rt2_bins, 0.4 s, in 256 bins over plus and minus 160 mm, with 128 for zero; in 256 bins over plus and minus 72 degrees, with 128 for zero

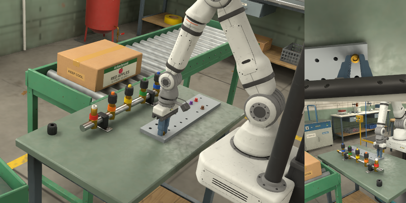R 407 58 29, 0 0 -100, -6 100 0, 19. Base. Camera -378 1245 866, 52 -73 -45, -77 -63 12

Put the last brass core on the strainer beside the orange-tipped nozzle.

0 127 128 131 128 128 128 227 128 128 128
